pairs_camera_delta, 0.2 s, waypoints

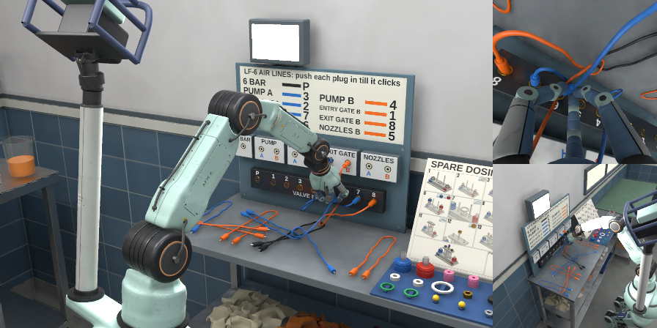R 272 108 1859, 33 62 71, -84 -15 52, 4, tips 0 -21 145, 3 2 146, -6 1 147. Base. Camera 1677, -3 -95 -32

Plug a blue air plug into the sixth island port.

position x=+2 y=+0 z=+3 rotation rx=+0.2 ry=+0.1 rz=-0.1 grip=+25 thumb thumb_x=+0 thumb_y=+22 thumb_z=-11 index index_x=-29 index_y=-17 index_z=-27 middle middle_x=+33 middle_y=-16 middle_z=-29 | base forward=+0 left=+0 turn_left=+0.0
